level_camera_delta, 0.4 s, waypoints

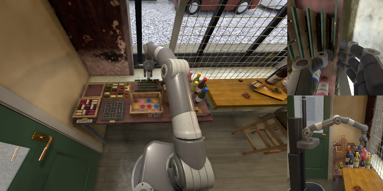R 44 688 739, 0 100 1, -4 -1 100, 11, tips 0 -18 176, 30 16 178, 0 16 178, -30 16 178. Base. Camera 1664, 0 80 60, 100 0 0

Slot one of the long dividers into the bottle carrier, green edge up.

R501531503501500500498t500503500i500499500m500499500r500499500 B500500500
